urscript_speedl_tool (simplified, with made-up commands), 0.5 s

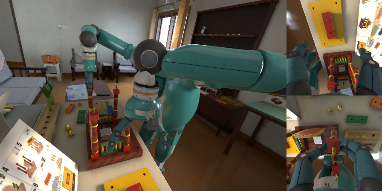R -250 260 654, -1 100 0, -40 0 92, 26, tips 0 -23 145, 12 20 146, -12 20 146. L 17 266 287, -1 100 -1, -97 -1 -23, 126, tips 0 74 145, 12 -73 147, -12 -73 147. Base. Camera 539, 5 38 92, 99 -12 0

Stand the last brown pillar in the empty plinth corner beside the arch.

right: speedl(in_tool([0.000, 0.000, 0.039, 0.00, 0.00, 0.00]), a=5)
right: rq_move(232)
right: set_thumb([0.000, 0.000, 0.000])
right: set_index([0.000, 0.000, 0.000])
right: set_middle([0.000, 0.000, 0.000])
left: speedl(in_tool([0.000, 0.000, 0.000, 0.00, 0.00, 0.00]), a=5)
left: rq_move(0)
left: set_thumb([0.000, 0.000, 0.000])
left: set_index([0.000, 0.000, 0.000])
left: set_middle([0.000, 0.000, 0.000])
set_base([0.000, 0.000, 0.000])
